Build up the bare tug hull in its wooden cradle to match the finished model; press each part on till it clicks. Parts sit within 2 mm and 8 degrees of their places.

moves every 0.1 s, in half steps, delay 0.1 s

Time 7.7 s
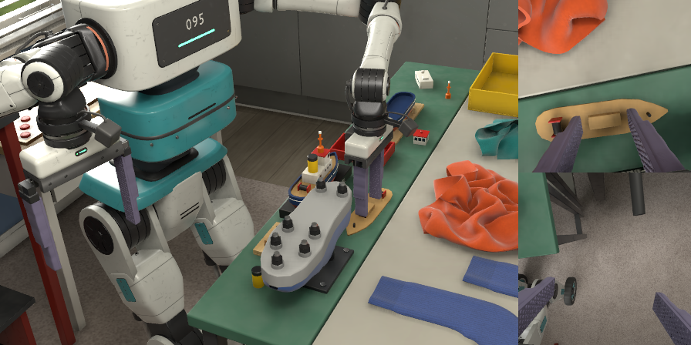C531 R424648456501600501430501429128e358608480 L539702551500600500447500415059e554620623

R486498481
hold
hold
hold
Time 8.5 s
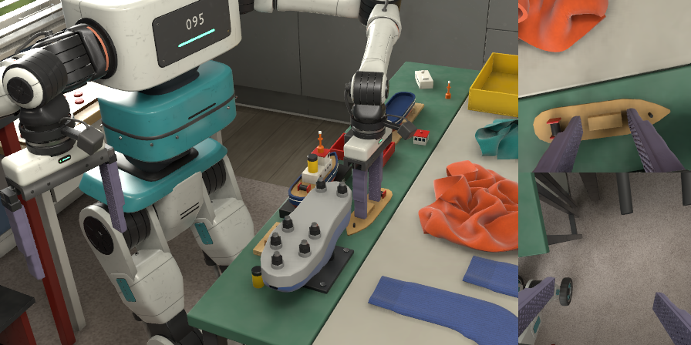C531 R422648454500600500429500429128e357608480 L538704551500600500447500415059e554622623

L501508502
hold
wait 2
L499500498500500500460
L499500498500500500460
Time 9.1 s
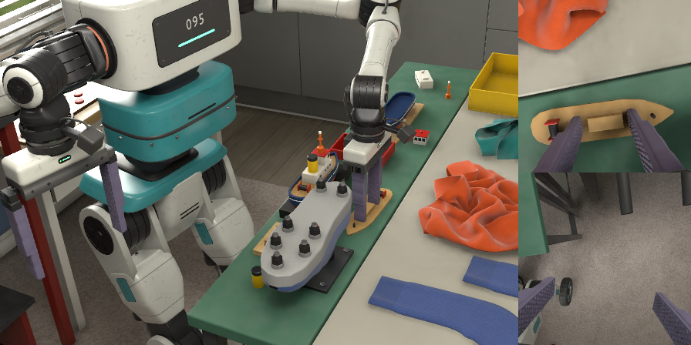C531 R422648454500600500429500429128e357608480 L538705552500600500447500415059e554622623

L500500500500500500460
hold
L500500500500500500460
L500500500500500500490
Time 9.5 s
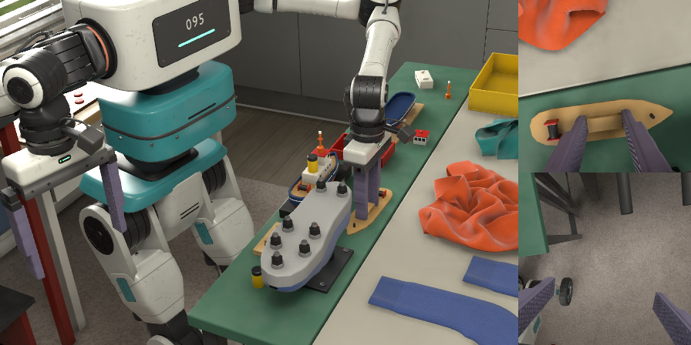C531 R422648454500600500429500429128e357608480 L538705551500600500447500415043e554622623

L500496500500502500490
L500490500500502500490
L501470504
L504440513
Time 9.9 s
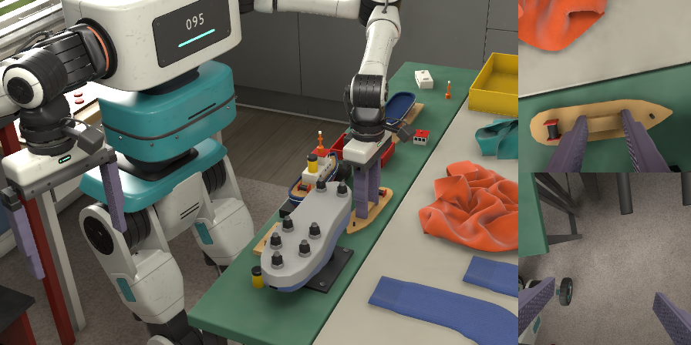C531 R422648454500600500429500429128e357608480 L538704552500600500447500415043e554621624

L512428538500498500500
L522436571
L529458596
L533480607501498502500
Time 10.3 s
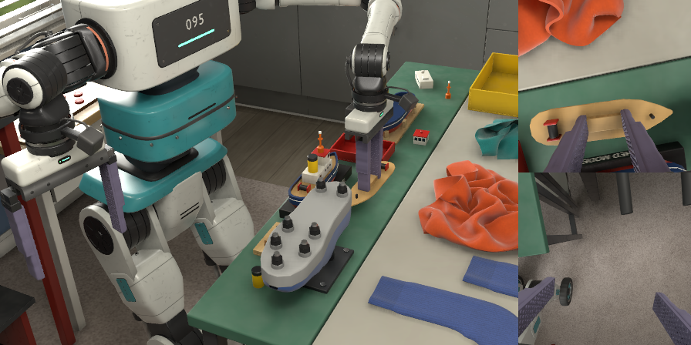C531 R422648454500600500429500429128e357608480 L542690563501600499447500415043e556614640

L534494613502496501500
L534500613
L534502613502498499500
L534502613
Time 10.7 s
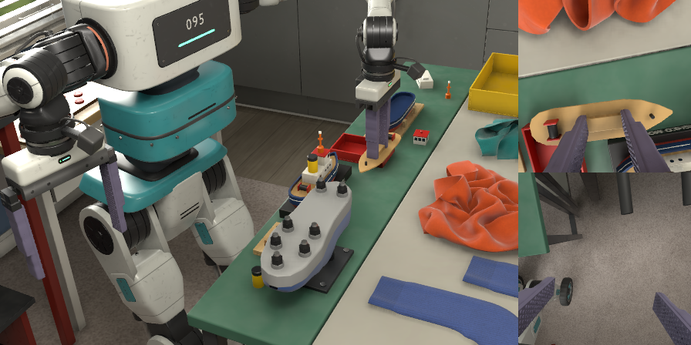C531 R422648454500600500429500429128e357608480 L550688588500600499449500414043e551613666

L534500613502496499500
L536500612
L536500610502498501500
L534500611
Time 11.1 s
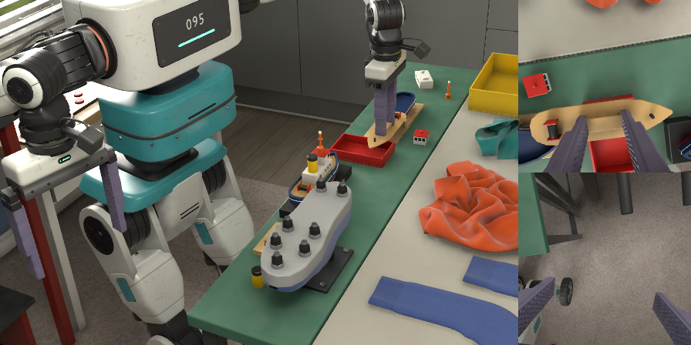C531 R422648454500600500429500429128e357608480 L558688613500600500451500413043e538612688

L534502613502496499500
L536504612
L531510601500498500500e443496547
L525518580500498500500e459500531
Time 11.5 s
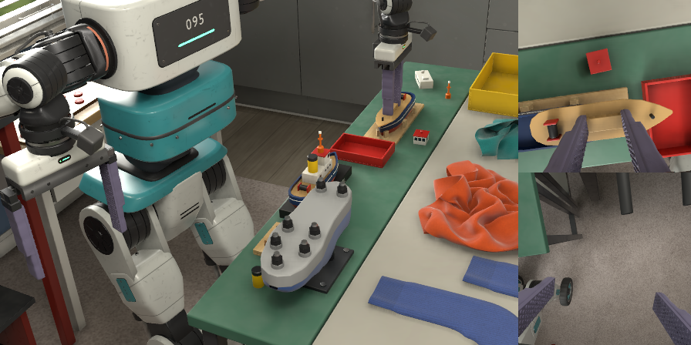C531 R422648454500600500429500429128e357608480 L566689637500600500453500412043e523610701

L518520551e478502517
L509518522
L502512506
hold
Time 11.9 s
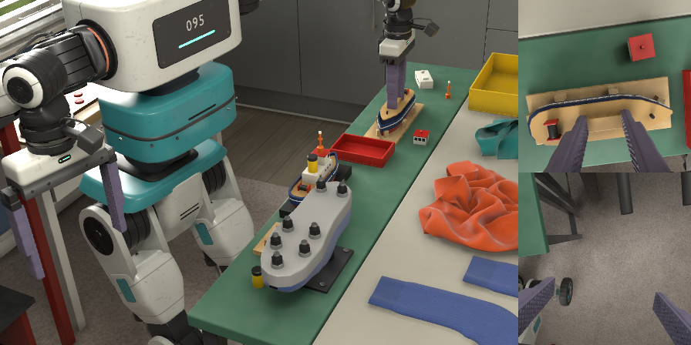C531 R422648454500600500429500429128e357608480 L569693647500600500453500412043e520610703

hold
hold
L499500502
L497500505
L499502504
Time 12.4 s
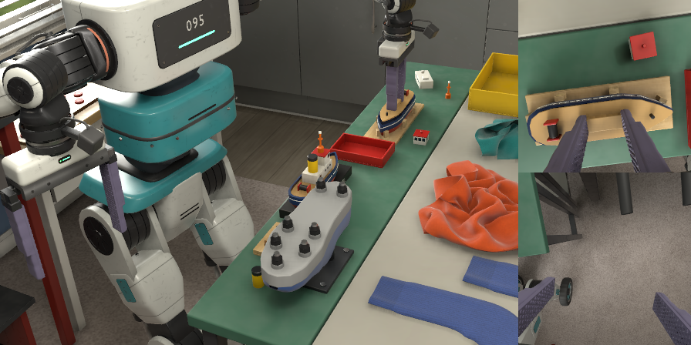C531 R422648454500600500429500429128e358608480 L568693647500600500453500412043e520610703

L501506502
L500510500
L500512500
L500512500
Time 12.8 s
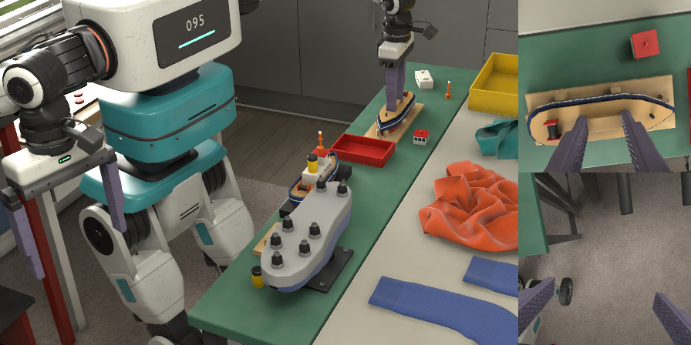C531 R422648454500600500429500429128e358608480 L568695648500600500453500412043e520610703

L500514500
L500516500
L500518500
L500522500
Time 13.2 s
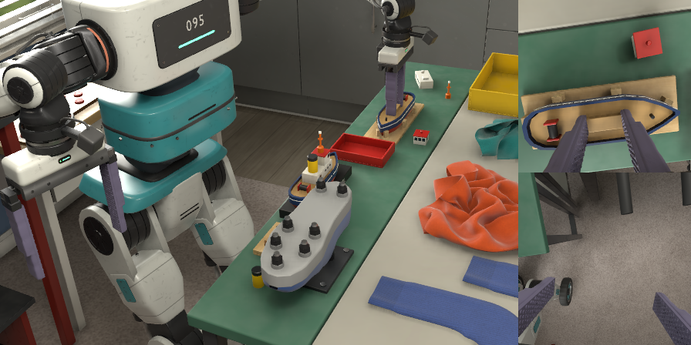C531 R422648454500600500429500429128e358608480 L568697648500600500453500412043e521610702

L500526500
L500526500
hold
L500520500
L500512500
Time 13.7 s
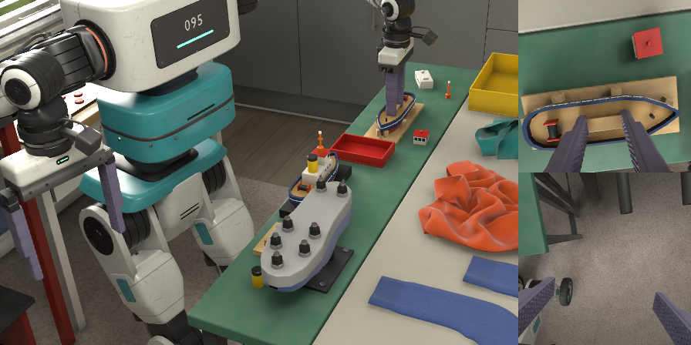C531 R422648454501600500430501429128e357608480 L568698648500600500453501412043e521610702

L500506500
L500500500
hold
hold
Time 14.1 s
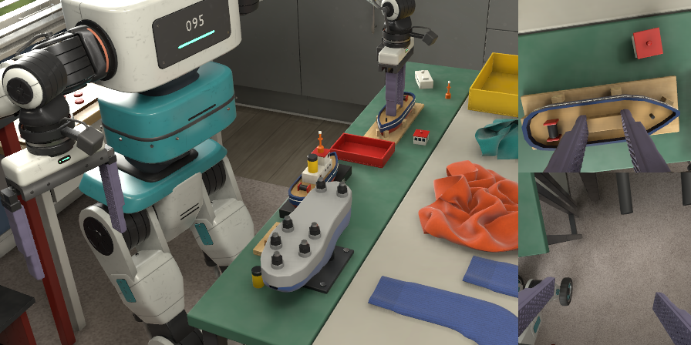C531 R422648454500600500429500429128e358608480 L568698648500600500453500412043e521610702

hold
hold
L500500500500500500515
hold
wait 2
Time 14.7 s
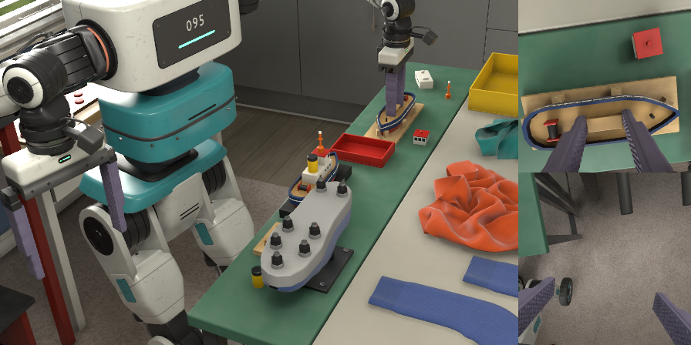C531 R422648454500600500429500429128e358608480 L568698648500600500453500412058e521610702

L500498500
L500492500
L501480502
L504454507500492500500
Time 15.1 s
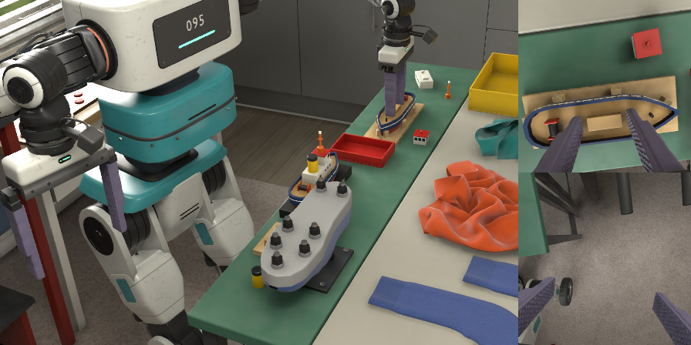C531 R422648454500600500429500429128e358608480 L568695648500600500453500412058e520610703

L510434518500480500500
Re500498500 L521452542500458500500e481506512
L534482563500434500500
L539500574500424500500
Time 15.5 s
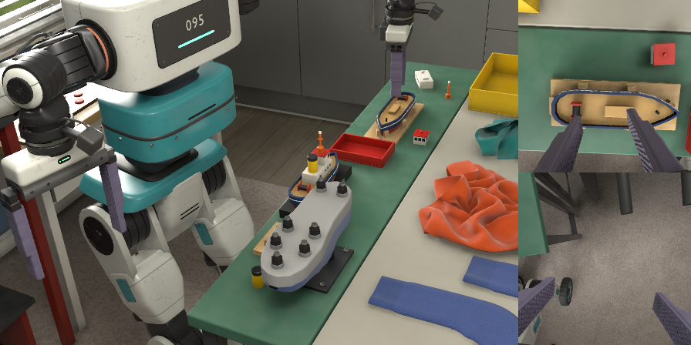C531 R422648454500600500429500429128e357608480 L573685656501600500483500401058e516610705

L540506576500424500500
L539506574500424500500
L539506574502422499500
L539504574502422499500e504504499
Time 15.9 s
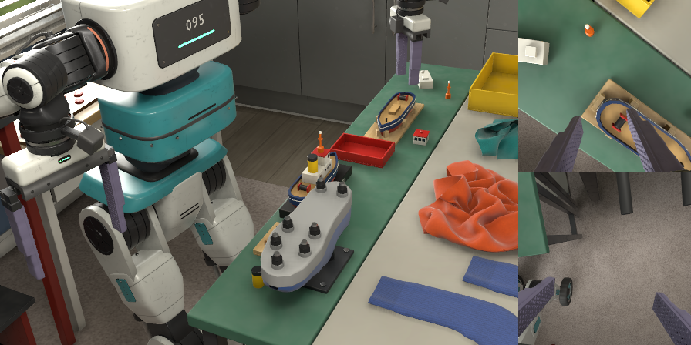C531 R422648454500600500429500429128e357608480 L582687673500600500542500409058e515610706

L539504574502424499500e508506498
L539506574502424499500e513502496
L541508573501424498500e519500492
L541510573501424498500e521502487
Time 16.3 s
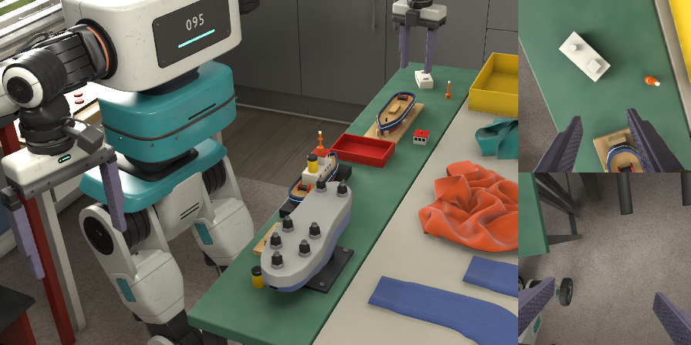C531 R422647454500600500429500429128e357608480 L591688690500600500586500449058e518610704

L539514572502426499500e528502483
L533530561502438499500e529502479
L525542547501454498500
L514536527501474498500
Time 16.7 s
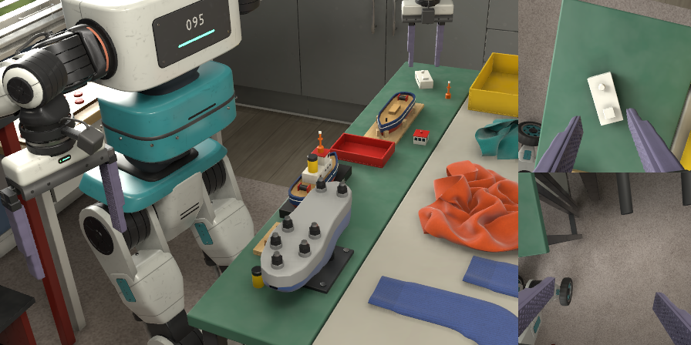C531 R422648454500600500429500429128e357608480 L598694703500600500600500494058e525611700

L505522509
hold
L500502500500500500500
hold
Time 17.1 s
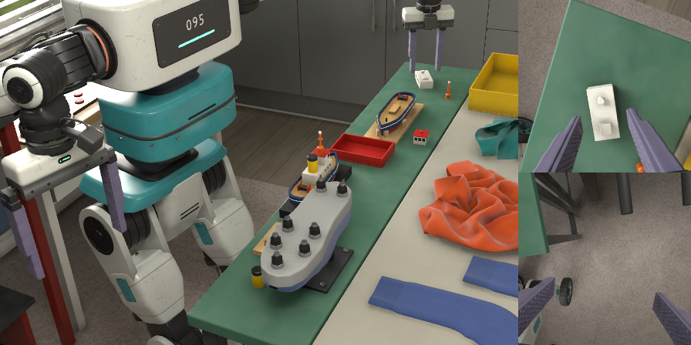C531 R422648454500600500429500429128e357608480 L599697704500600500600500499058e526611699

hold
L500510500500502500492
L499522502
L499530502
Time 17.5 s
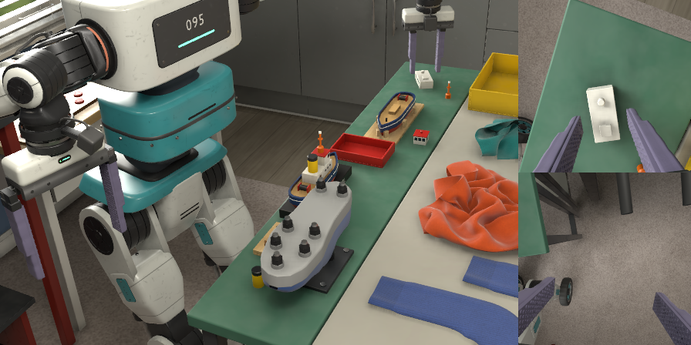C531 R422648454500600500429500429128e357608480 L599699704500600500600500498050e527611698

L499530504500498500500
L501522502
L500512500
hold
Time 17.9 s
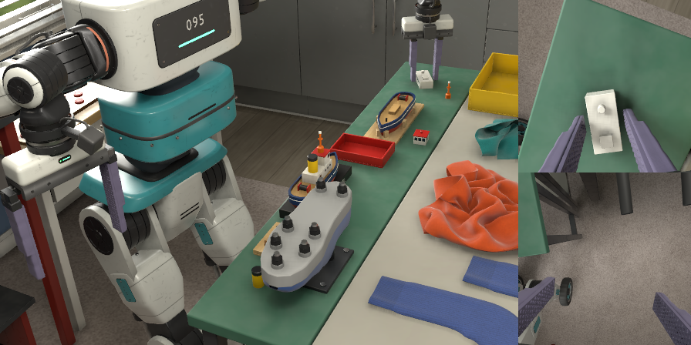C531 R422648454500600500429500429128e357608480 L599704705500600500600500499050e528612697

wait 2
L500500500500500500460
L500500500500500500460
L500500500500500500460
L500500500500500500460
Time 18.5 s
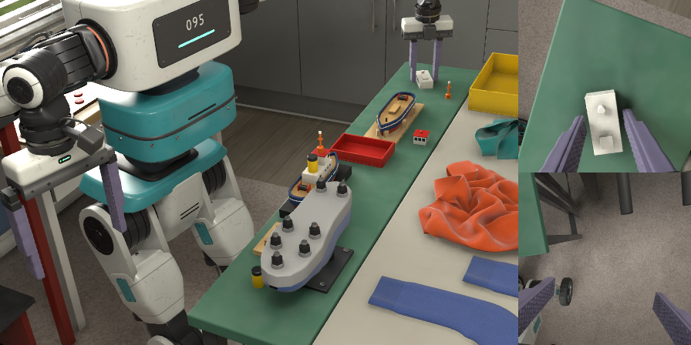C531 R422648454500600500429500429128e357608480 L599704705500600500600500499036e528612697

L500500500500500500490
L500500500500500500490
L500496500500500500490
L500490500
L496468493500502500500
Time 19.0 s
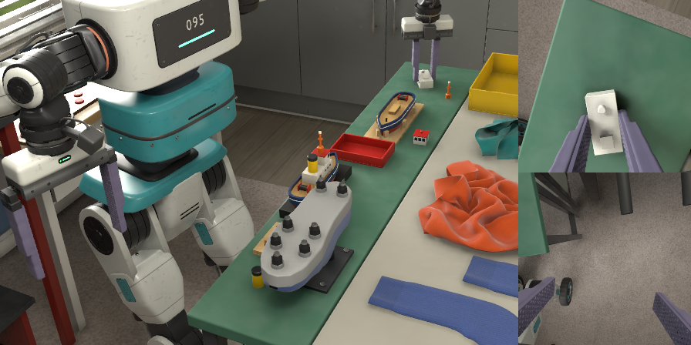C531 R422648454500600500429500429128e357608480 L599703705500600500600500499035e528612697

L490436482500504500500
L478426461500510500500
L462438430500518500500e457496530
L451458406501522502500e462500526
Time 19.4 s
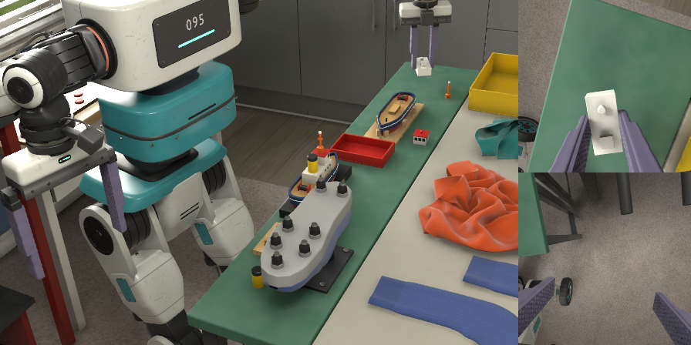C531 R422648454500600500429500429128e357608480 L594689696501600500600499491035e519610703

L445480395499524502500e472500517
L444496392499526502500e483500512
L441500390499528502500e493502504
L441500388499526502500e502502499
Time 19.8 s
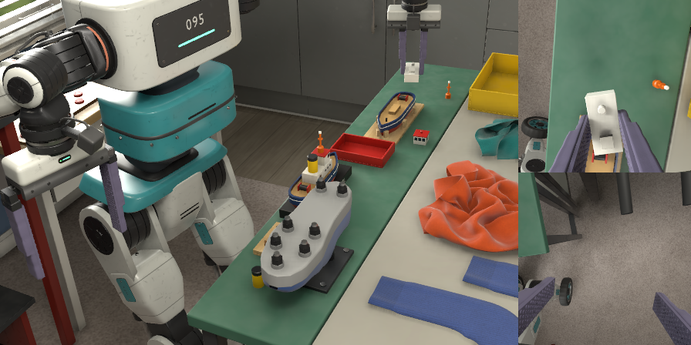C531 R422648454500600500429500429128e357608480 L582686673501600501596499471035e514610706

L441502388499526502500e511500495
L446510399497524503500e518500490
L456520417497520503500
L470524442499514502500
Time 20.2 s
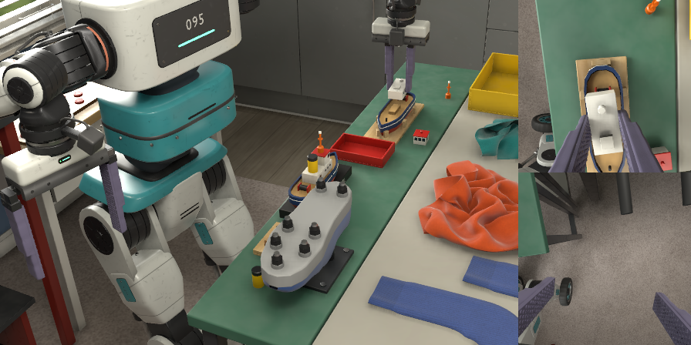C531 R422648454500600500429500429128e357608480 L570688651501600500589499455035e517610704

L484520474
L493512492498502501500
L499504498
hold
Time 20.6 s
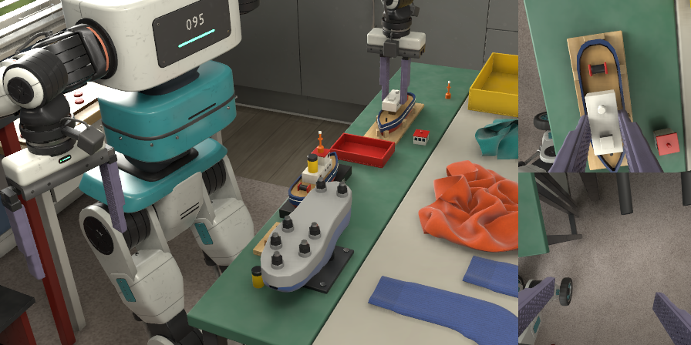C531 R422648454500600500429500429128e357608480 L568691648500600500588500452035e519610703

hold
L500504500
L502508499
L502510499
L500512500
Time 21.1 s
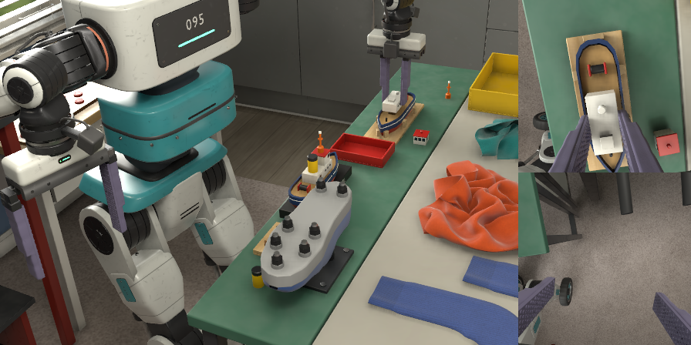C531 R422648454500600500429500429128e357608480 L568692648500600500588500452035e519610703

L498514501
L500516500
L500516500
L500516500
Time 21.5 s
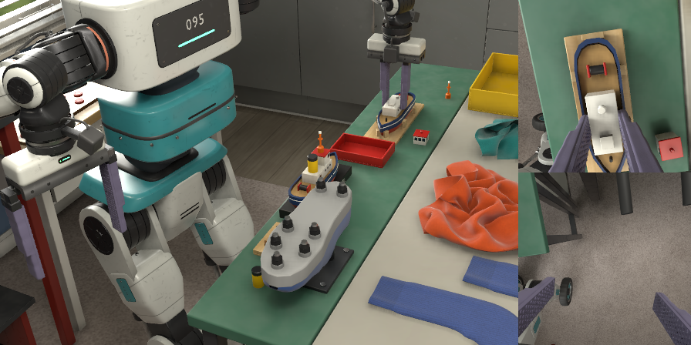C531 R422648454500600500429500429128e357608480 L568695648500600500588500452035e520610703

L500522500
L500526500
L500528500
hold
